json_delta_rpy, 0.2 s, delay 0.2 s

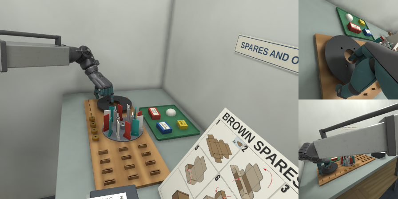R 734 257 891, 0 0 -100, 59 -81 0, 43, tips 15 5 122, 15 90 122, 6 36 87, -9 32 78, -19 32 70. Base. Camera 439 -605 1335, 49 76 -43, 86 -50 9

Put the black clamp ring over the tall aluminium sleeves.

{"arm": {"grip": 0.40, "thumb": {"thumb_x": 0.0, "thumb_y": 2.1, "thumb_z": 0.0}, "index": {"index_x": 0.0, "index_y": -3.2, "index_z": 0.6}}}
